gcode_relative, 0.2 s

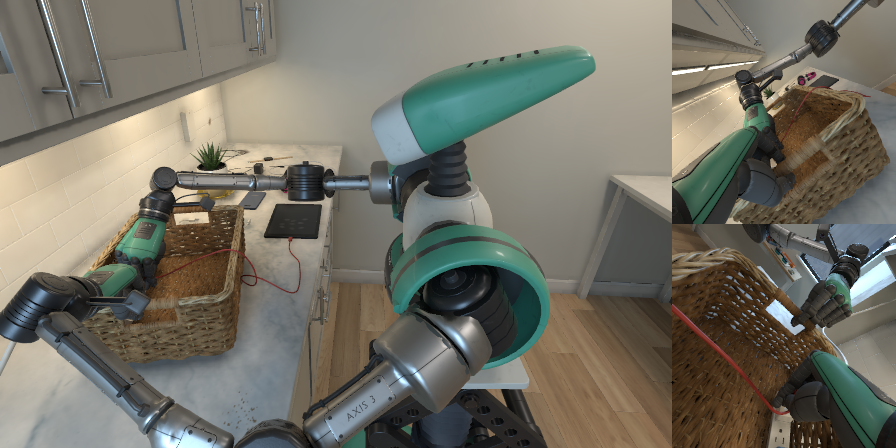R 618 7 1011, 16 10 -98, -8 99 8, 0, tips 9 52 120, 19 37 120, 7 45 63, -10 43 56, -22 42 51. L 563 128 1055, 5 -34 -94, -12 93 -35, 0, tips 17 -39 122, 18 -54 123, 7 -45 63, -10 -43 56, -22 -42 51. Base. Camera 182 604 1494, 7 -88 -47, -100 -8 1

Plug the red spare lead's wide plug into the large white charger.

T1 G91 G1 X-1.5 Y0.2 Z4.1
T1 M100 (thumb) -1.0 -4.1 2.0
T1 M100 (index) -1.1 3.3 2.2
T1 M100 (middle) 0.0 0.0 -2.2
T1 M100 (ring) 0.1 0.9 -0.9
T2 M100 (thumb) -0.1 1.2 -0.7
T2 M100 (index) -0.2 -1.4 0.2
